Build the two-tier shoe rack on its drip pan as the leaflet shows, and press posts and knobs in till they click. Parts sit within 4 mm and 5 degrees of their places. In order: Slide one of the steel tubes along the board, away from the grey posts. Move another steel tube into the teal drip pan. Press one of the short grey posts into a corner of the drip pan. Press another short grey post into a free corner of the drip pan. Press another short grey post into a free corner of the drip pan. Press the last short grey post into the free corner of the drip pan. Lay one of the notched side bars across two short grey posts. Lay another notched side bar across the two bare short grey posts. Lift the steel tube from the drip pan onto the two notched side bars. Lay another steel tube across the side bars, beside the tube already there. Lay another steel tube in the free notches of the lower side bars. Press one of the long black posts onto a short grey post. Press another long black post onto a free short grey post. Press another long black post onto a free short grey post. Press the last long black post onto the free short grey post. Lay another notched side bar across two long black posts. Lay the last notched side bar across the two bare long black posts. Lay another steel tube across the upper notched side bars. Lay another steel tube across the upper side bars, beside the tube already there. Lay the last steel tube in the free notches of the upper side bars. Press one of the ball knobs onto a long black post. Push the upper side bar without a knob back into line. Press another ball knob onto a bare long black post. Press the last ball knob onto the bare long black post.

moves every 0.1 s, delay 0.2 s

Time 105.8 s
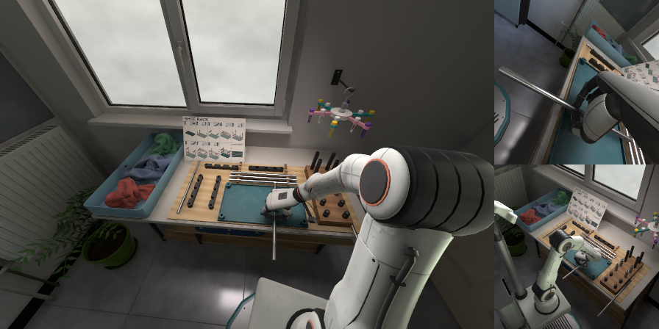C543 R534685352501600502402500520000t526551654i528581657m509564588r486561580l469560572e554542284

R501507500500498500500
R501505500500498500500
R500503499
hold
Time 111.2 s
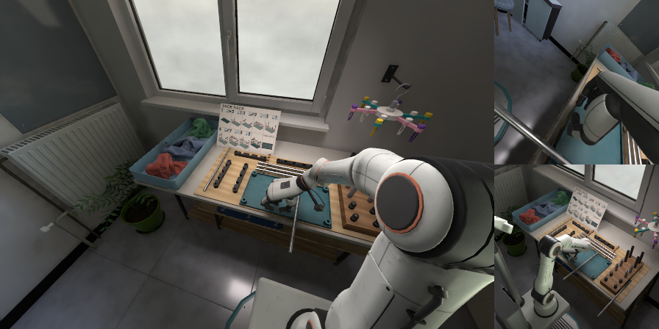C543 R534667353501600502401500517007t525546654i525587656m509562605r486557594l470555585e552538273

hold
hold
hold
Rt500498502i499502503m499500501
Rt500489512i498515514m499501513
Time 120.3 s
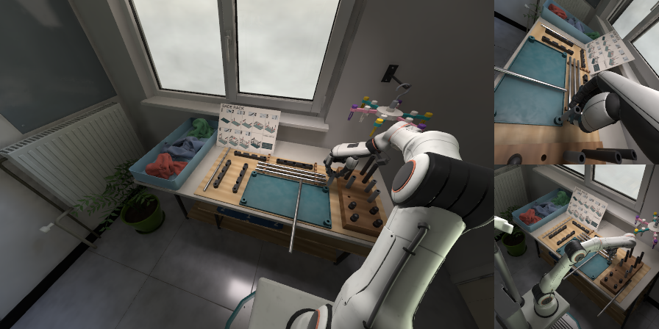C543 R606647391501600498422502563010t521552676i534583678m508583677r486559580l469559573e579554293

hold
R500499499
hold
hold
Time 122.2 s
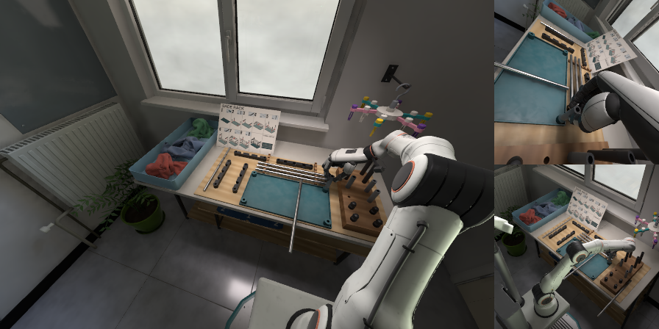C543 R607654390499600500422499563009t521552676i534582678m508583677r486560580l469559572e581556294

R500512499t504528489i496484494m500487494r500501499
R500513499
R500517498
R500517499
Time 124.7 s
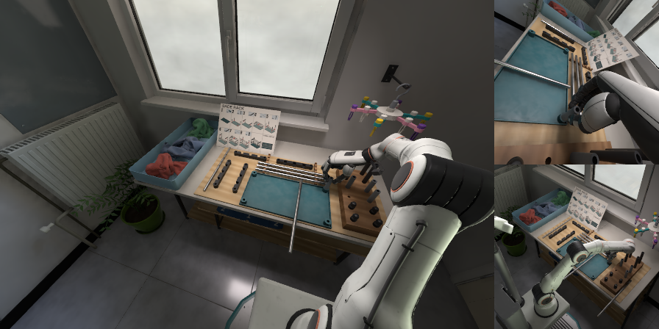C543 R607657390499600500422499563014t521549676i534585678m509585678r486561580l469559572e581556295

R500494499i499508499r500496505l500498504
R500483498i500504500m500503500r500498509l501498508
R501473498m500499500r500500506l501498506
R505472496t501499500r500500503l500500504
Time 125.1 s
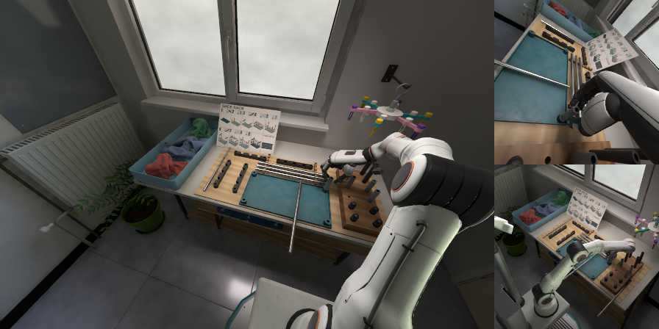C543 R607654390499600500422499563028t521543676i534592678m509593678r486558586l469557578e581555294

R512479491r500500503l500500502
R526487484l500500503
R539492477r500500503
R549494472500500500500r500500502
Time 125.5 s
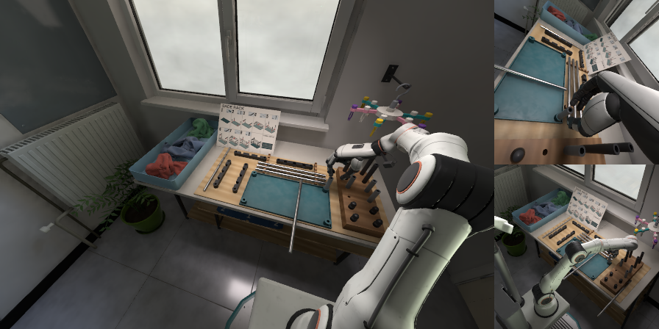C543 R613644387499600500422499563028t522542676i534592678m509591677r486558591l469556583e582554291

R553493469499500499500r500499502l501500501
R553493469
R550494471499500499500
R539498476
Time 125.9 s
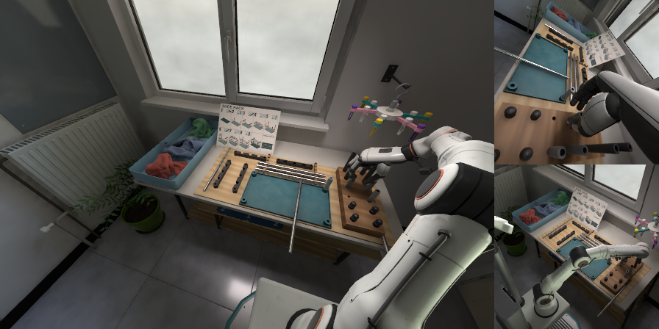C543 R635641374500600500422500563028t522542676i534591678m509591677r486557594l470556585e591558288

R526503483
R514514491
R505524497
R500526499
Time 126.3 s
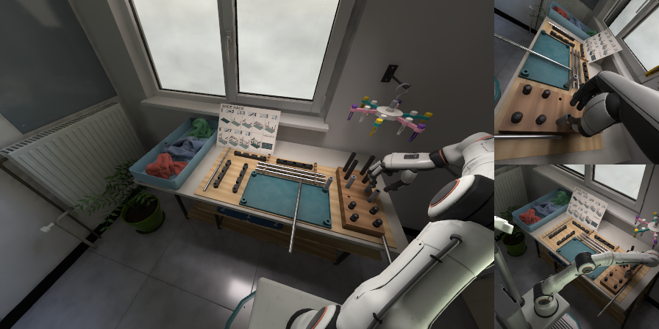C543 R648643367500600500422500563028t522542676i534591678m509591677r486557594l470556585e598562287

R499520499
R499510499
hold
hold
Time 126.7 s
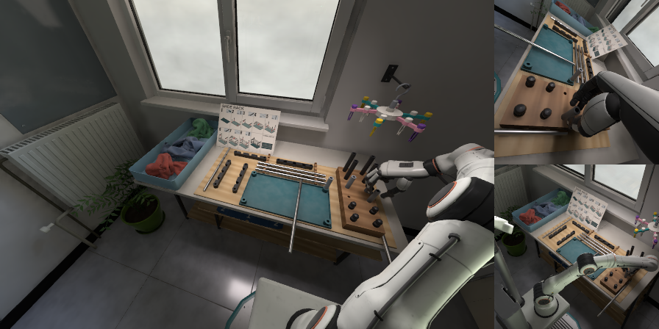C543 R649652367500600499422500563028t522542676i534591678m509591677r486557594l470556585e599564288

R499499499
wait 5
R498499500
hold
hold
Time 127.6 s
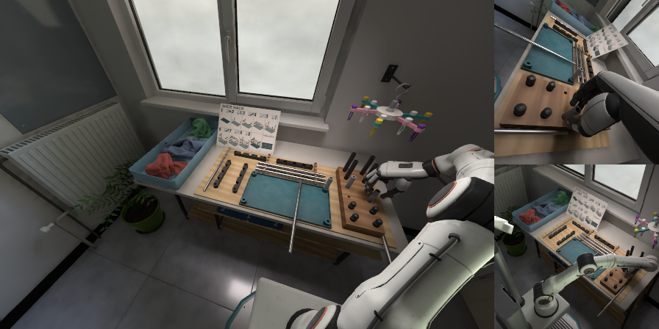C543 R648652367500600499422501563028t522542676i534591678m509591677r486557594l470556585e599564288

hold
R499498499t500504500i500494499m500496500
R498497500i500494499
Rt500504500i500495500m500496500
R498499500t500504500i500497500m500496500
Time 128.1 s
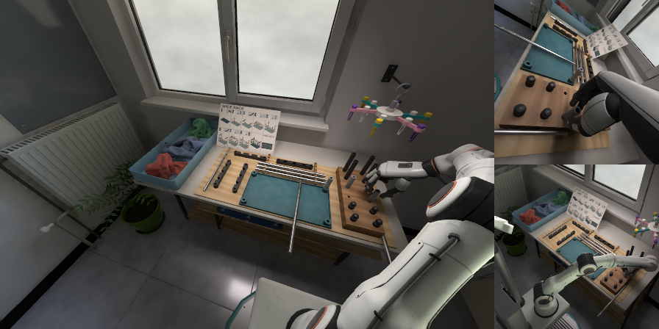C543 R648652367500600499422501563021t522545676i534587678m509588678r486557594l470556585e599564288

Ri500496500m500496500
Rt500504500i500496500m500496500
Rt499499500i500496500m500496500
R499496499t499500500i499500500m501500500
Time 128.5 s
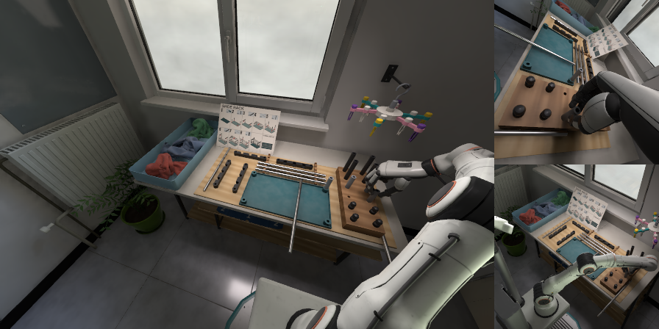C543 R648652367500600499422501563014t522548677i534583678m509584678r486557594l470556585e599564288

R499485499t500507498i499499499m500499499r500500499l500500499
R499471499t501513497i499497499m500497498r500500496l500500496
R495460497m499495498l501500496
R489457495i499495499r500500496l501501496
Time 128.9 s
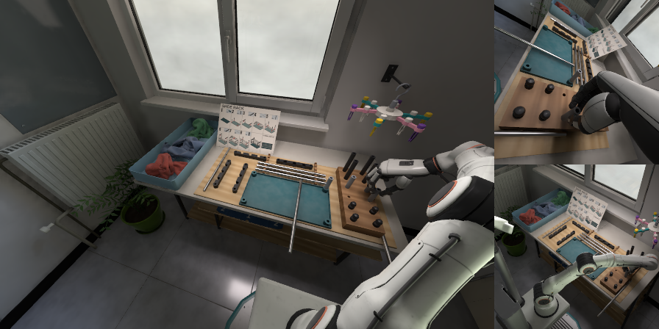C543 R648646367500600499422501563012t521550676i534582678m509584678r486557592l470556583e598562287

R479465491t501510497i499494498m500494498r500500496l501501496
R468477487t501511496i499493497m500493497r500500496
R457491483t501513496i499493497m500493497r500501496l500501497
R449502479t501514496r500501496l500501497
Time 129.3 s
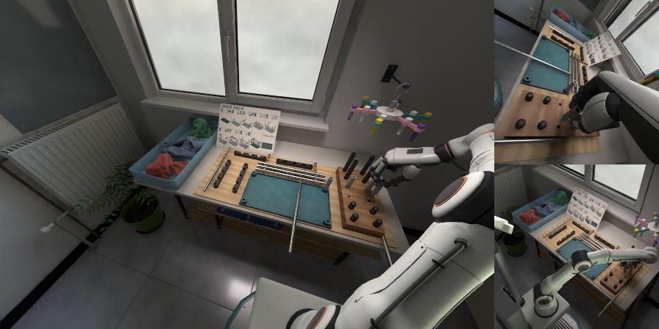C543 R640631363501600500422501563011t522550676i534581678m509583678r486557586l470557578e589553282

R446510477r499501496l500501497
R444512476r499501497l500501497
R443513476
R444512476r500502498l500501498
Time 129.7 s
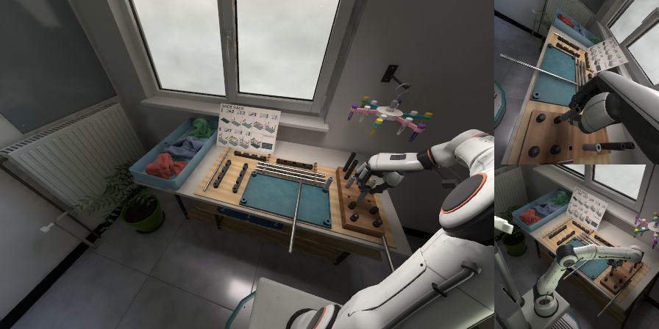C543 R617635354501600500422501563010t522550676i534581677m509583678r486558582l469558574e573541270

R450512478
R459512482
R472517488r499502499
R485521494
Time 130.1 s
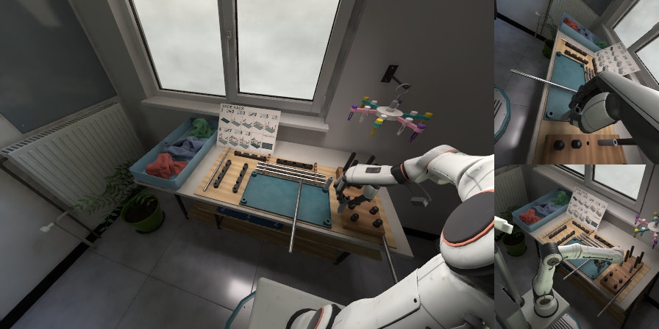C543 R596640345501600500422501563010t522550676i534581677m509583678r486559580l469559572e559535259

R494521497
R498516499
R500508499
hold
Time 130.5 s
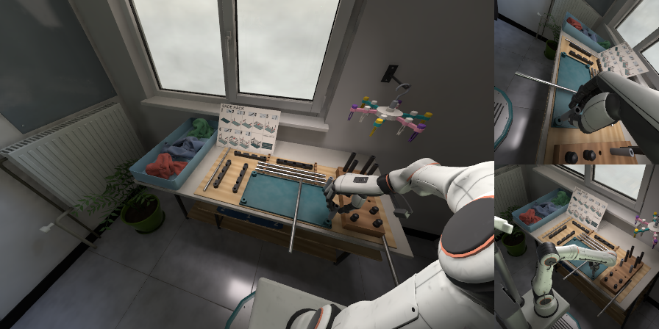C543 R591649343500600499422501563010t522550676i534581677m509583678r485561579l469559572e559535260

hold
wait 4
R501500500
hold
hold
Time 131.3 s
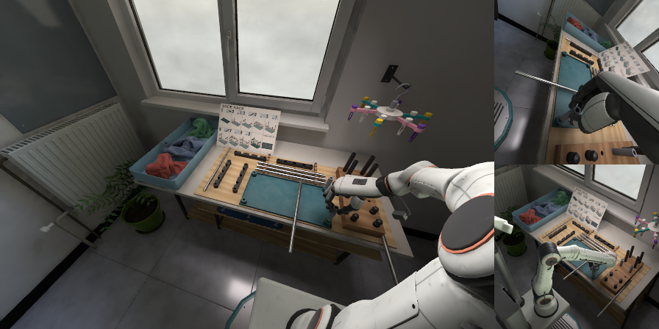C543 R591649343500600499422501563010t522550676i534581677m509583678r485561579l469559572e559536260

hold
R501502499501500500500
R502506498502500501500
R501508498
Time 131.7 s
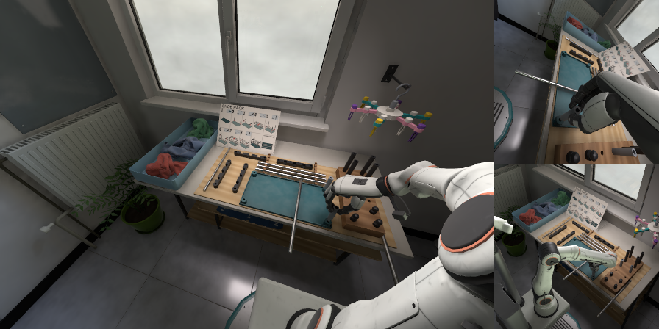C543 R592650343500600500422500562010t522550676i534581677m509583678r485561579l469559572e560536260

R500507499t502514496m499493497
R500504499
R500501499
hold
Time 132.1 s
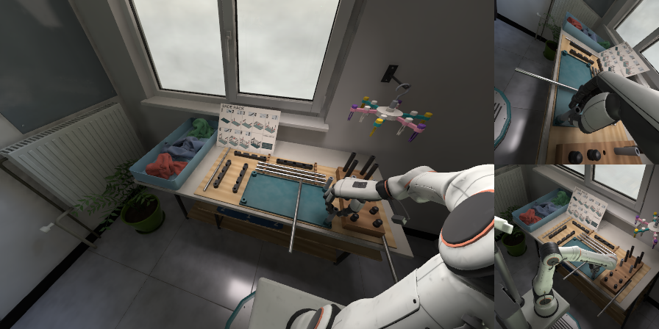C543 R592653343499600501422499562010t522551676i534582677m508583678r485561579l469559572e561536261

hold
hold
R500505500t503521493i497489497m500489495l500500501
R500510499t503527490i497486496m500486494
R500513499i497486495l501500500
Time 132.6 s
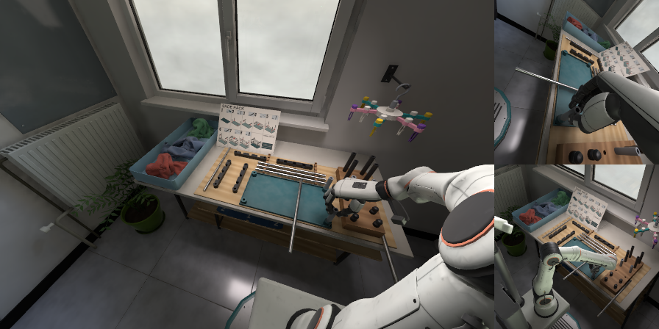C543 R592654343499600501422499563009t522551676i534582678m508582677r485561579l469559572e561536262

R500512499t503528489i497485494
R500513499
R500516499t502528489i497486495
R500516499
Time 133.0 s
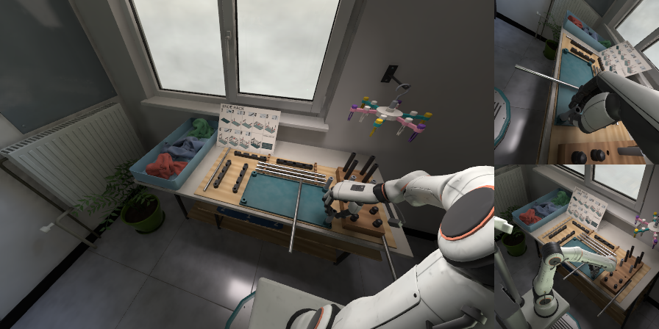C543 R592657343499600502422498563009t522551676i534580677m509581677r485561579l469560572e563537264

R500514499
R500509499
R500504499
R500499499
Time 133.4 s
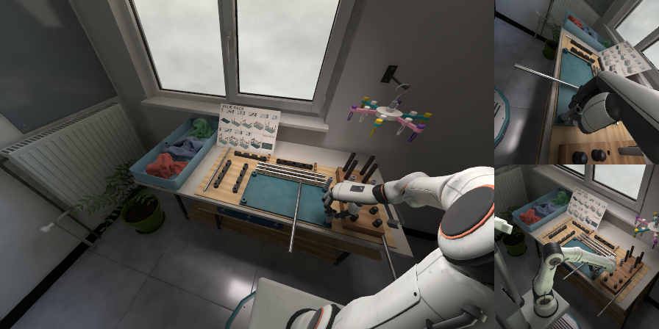C543 R592657343499600502422498563008t522551676i534581678m509581677r485561579l469560572e563537264

R500496499
R500495499
hold
hold
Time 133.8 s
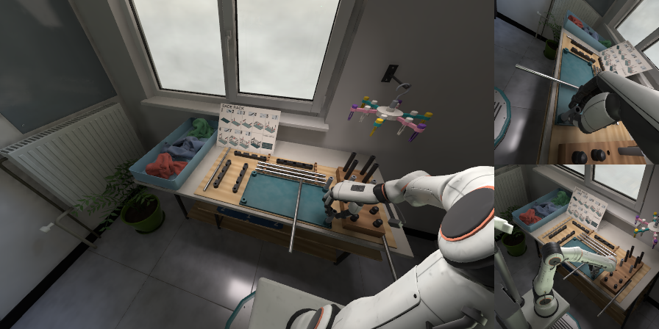C543 R592657342499600501422499562009t522551676i534581678m509582678r485561579l469560572e562536263

hold
R500498500t502521493i497489496m499490495
Rt500507498i499496499m500496499l501500500
R500498499t500499500i500501500m500501500l500500501
Ri500501500m500502500l500500501
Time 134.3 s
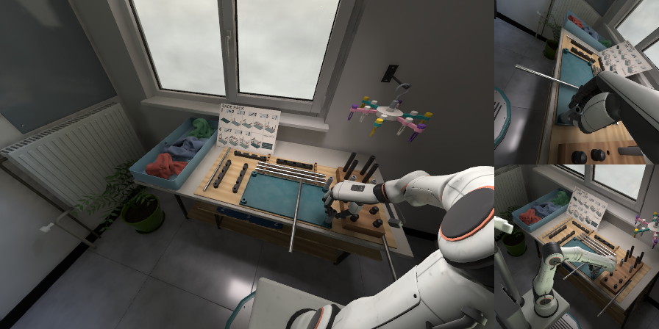C543 R592657343499600501422499562010t522550676i534582678m509582678r485561579l469560572e562537263

Rt500499500i500502500m500502500l501500500
Rt500498500i500502500m500502500l501500500
R500498499t500494500i500506500m500506500r500499502l501499501
R500495499t500493500i499507499m500508499r500500505l500499502
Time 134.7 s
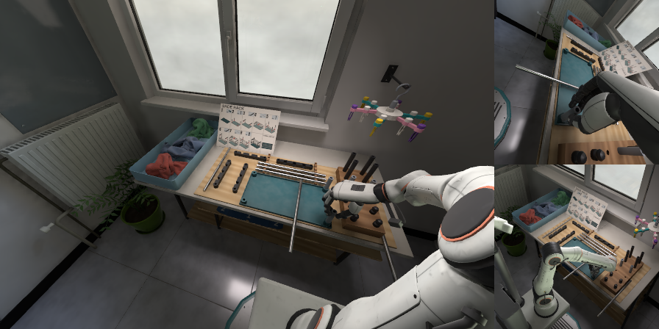C543 R592656343499600501422499563015t522548676i535585678m509585678r485561580l469560572e562536263

R500484499t500495500i499505500m500505500r500499506l501496505
R501474499r501495506l501497508
R502474502500503500500r501496506
R504480505500508501500r500499507l501500505
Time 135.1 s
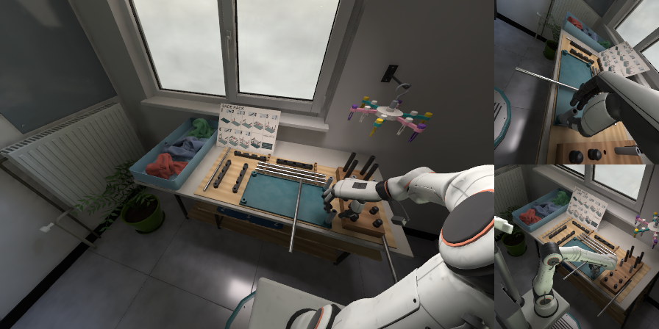C543 R592650343500600501422499562028t522542676i534591678m509592678r486558586l469556578e560536260

R510489511500515500500
R515495516500522500500l501500502
R517497519500526500500
R518497520500528500500l500500501
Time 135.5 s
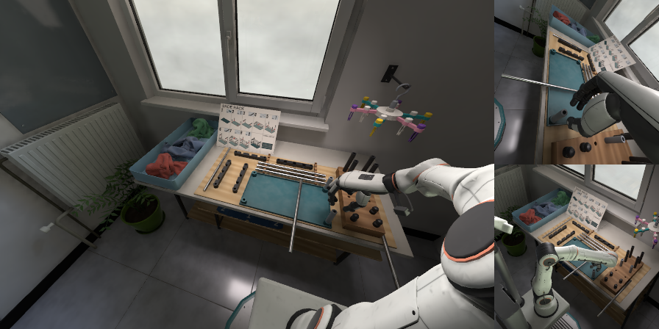C543 R596644347499600501437499578028t522542676i534591678m509592678r486557593l470556584e558535258

R518497520500528499500
R518497521501528499500
R518496521501529499500
R518497521501529499500
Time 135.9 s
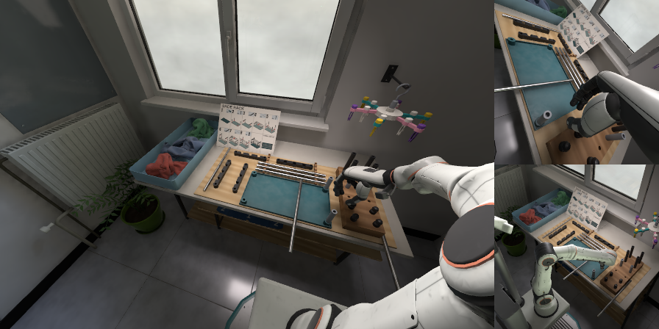C543 R604643357499600500475500597028t522542676i534591678m509592678r486557593l469556584e556535257

R517497520501527498500
R515497518501525498500
R514497516501522498500
R512498515500520499500
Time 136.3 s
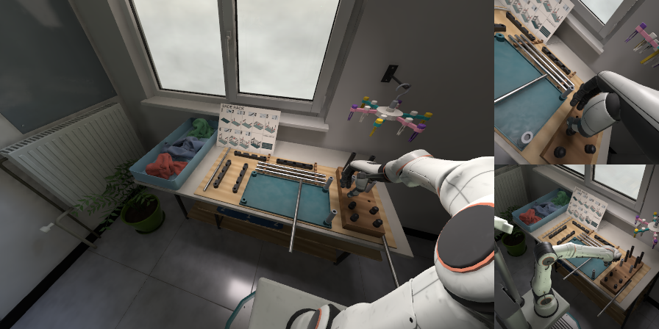C543 R612642366499600500516500599028t522542676i534591678m509592678r486557593l469556584e555535258

R511498514500519499500
R511498513501517499500
R510499512501515499500
R509499511500514499500
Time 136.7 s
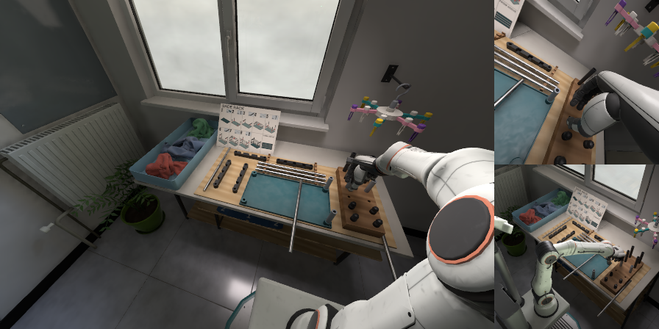C543 R617641372500600500543500590028t522542676i534591678m509592678r486557593l469556584e556535261

R508498510500514499500
R509498511500516499500
R511499514499519499500
R514499516499521499500
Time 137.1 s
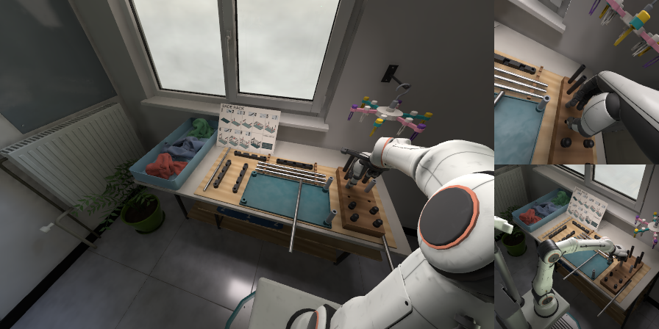C543 R621641377500600500563500578028t522542676i534591678m509592678r486557593l469556584e558536265

R516499518499523499500
R516498519499525499500
R514500517499523499500
R510504512500517499500
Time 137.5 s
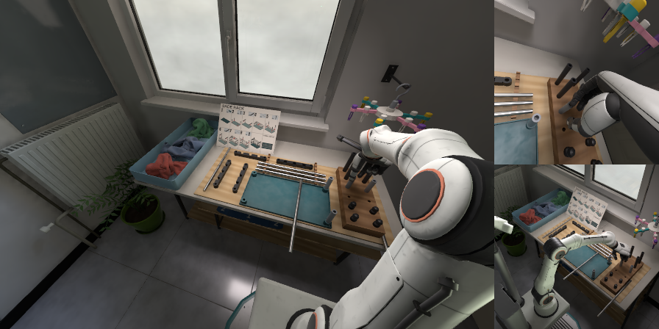C543 R628640385500600499586501552028t522542676i534591678m509592678r486557593l469556584e561540276

R506515506500510499500
R502525502
R501527500
R500521498
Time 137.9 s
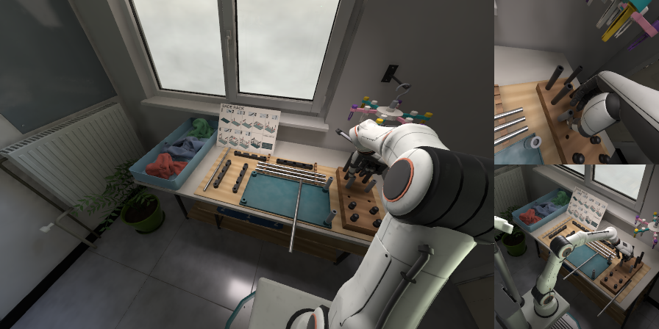C543 R631646389500600499593500536028t522542676i534591678m509592678r486557593l469556584e564544284

R500511498
hold
hold
R499499499
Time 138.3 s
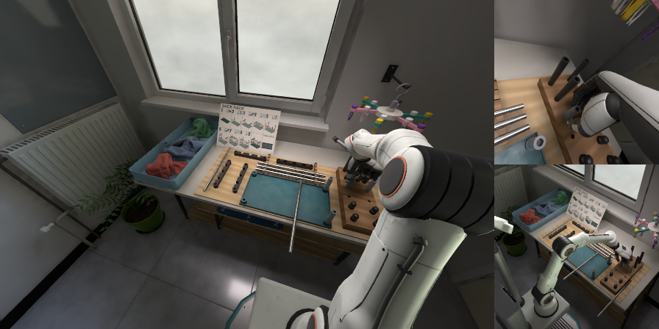C543 R631652389501600499593500537028t522542676i534591678m509592678r486557593l469556584e564545286

hold
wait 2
R501498499t499504501i500494500m500495500
hold
R501498500t500505500i500494500m500494500
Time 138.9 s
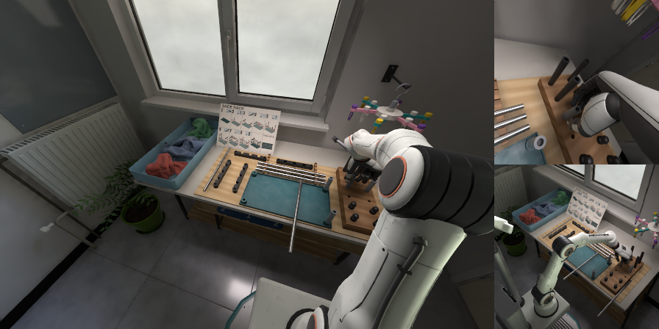C543 R631652389501600499593500537026t522542677i534590678m509590678r486557593l469556584e564545286

R501499500t500507500i500494500m500494500
Ri500494500m500494500
Rt500500499i500498499m500494499
Rt501507497i499496498m500498498l501500499
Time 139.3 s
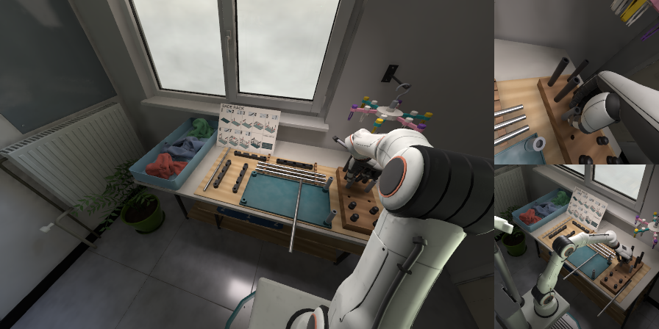C543 R632652389501600499593500536014t521548678i534582679m509583679r486557593l469556584e564545286

R500497500t501514496i499495498m500496498r500500496l501501496
R500484500m500497498
R499469499t502512497i499494498m500496498r500500496l501501496
R493457498500501500500m500494497r500500496l501501497
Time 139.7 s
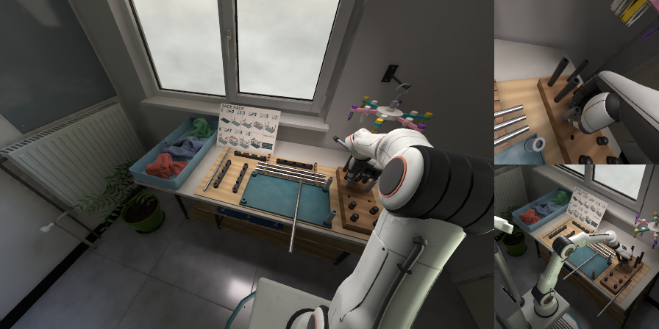C543 R632649389501600499593500536011t521550676i534582678m509583678r486557590l470556581e564545286

R485454497i498493498r500501496l501501497
R473461496500503500500t503513496r500501496l500501497
R461473495499505500500t503514495i498492497m499493497r500501496l500501497
R447487494499506500500r500501496l500501497
